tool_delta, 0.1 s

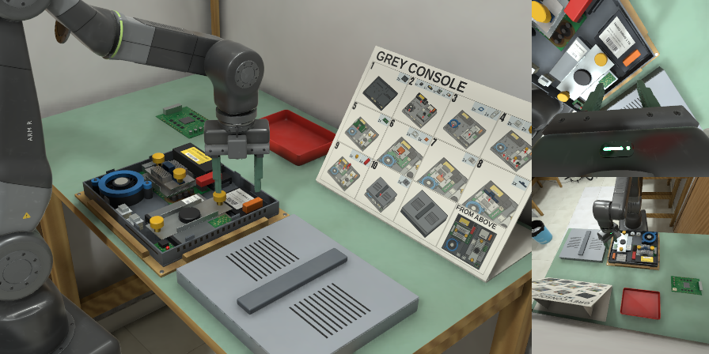R -49 642 1038, 0 100 -1, 100 0 5, 60. Base. Camera 734, 0 52 86, 100 0 0

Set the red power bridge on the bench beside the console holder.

R532486499500501483500 B500500500
